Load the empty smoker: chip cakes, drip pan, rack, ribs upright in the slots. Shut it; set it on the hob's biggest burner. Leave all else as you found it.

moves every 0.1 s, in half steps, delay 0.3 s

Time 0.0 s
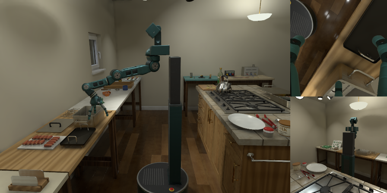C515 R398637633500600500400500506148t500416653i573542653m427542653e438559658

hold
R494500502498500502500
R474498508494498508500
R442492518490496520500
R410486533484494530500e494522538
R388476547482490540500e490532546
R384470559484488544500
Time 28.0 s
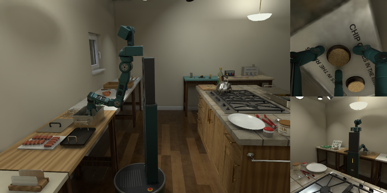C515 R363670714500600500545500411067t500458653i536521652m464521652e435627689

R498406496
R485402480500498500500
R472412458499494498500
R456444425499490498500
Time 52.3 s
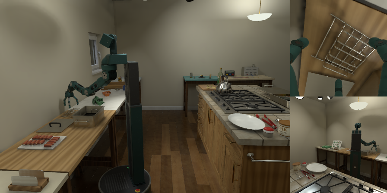C515 R294653761500600500595500470136t500424652i566538652m434538653e363606717

R500530500
R500518500
hold
hold
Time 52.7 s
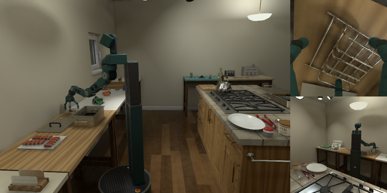C515 R295664761500600500595500470136t500424652i566538652m434538653e364607716

hold
Rt500503500i497498500m502499500
Rt500509500i492495500m507496500
Rt500512500i490494500m510494500
Ri490494500m510494500
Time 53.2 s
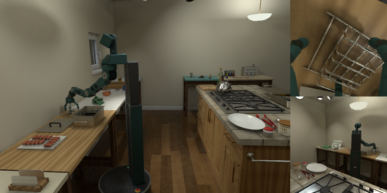C515 R295666761500600500595500470136t500424652i566538652m434538653e364607716

Rt500506500i496497500m510494500
Rt500504500i495497500m504498500
Rt500505500i501500500m499501500
Rt500496500i496497500m503498500
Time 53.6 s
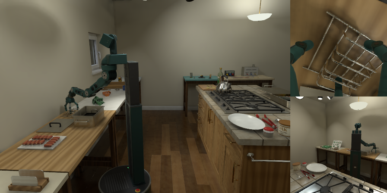C515 R295666761500600500595500470114t500435652i556533652m443533653e364607716

Rt500500501i489493500m511493500
Rt500507501i480489499m520489499
Rt500512501i478487499m522487499
hold
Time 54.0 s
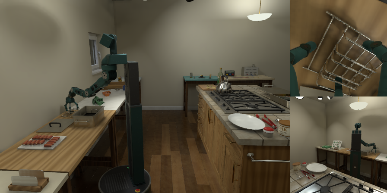C515 R295667761500600500595500470109t500439652i555532652m445532653e364608716

R500494500t500504500i484491500m517490499
R500476500t500494499i502501501m498501500
R500452500i503502501m497502500
R500426500
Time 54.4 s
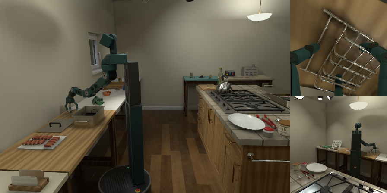C515 R294667761500600500595500470093t500447654i549528652m451528652e364608716

R502406502
R508390509500502498500i499499500
R519390525500506498500i498499500m501499501
R542418553500514500500m502499501
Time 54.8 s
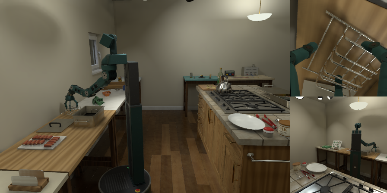C515 R294658761500600500595500470103t500442653i552530653m448530652e364607716

R563450579498520500500i498499500
R578476592498522498500i498499500m503498500
R583486593500522498500i497498500m503498500
R590494588500522498500m504498500
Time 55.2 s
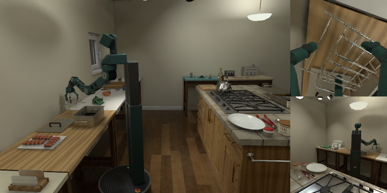C515 R298638767500600501594500465103t500442653i552530653m447531653e363602721

R591494583500524500500
R594494579500524500500i497498500
R595494574500522500500m504498500
R589494563500520500500i496498500
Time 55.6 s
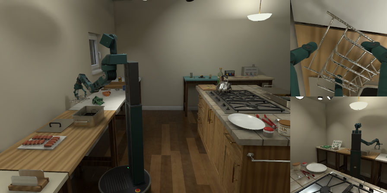C515 R316634786500600500587500451102t500442653i552530652m448530653e371600731

R576496552502516500500
R556496535502512498500m504498500
R537496521500508498500
R516496509i496498500
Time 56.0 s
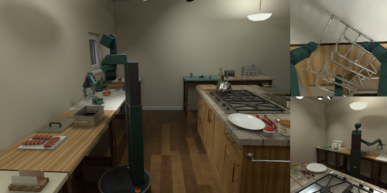C515 R335633801500600499578500437102t500442653i551530652m449530653e381600738

R505498503500502500500m504498500
hold
R500500498m504497500
hold
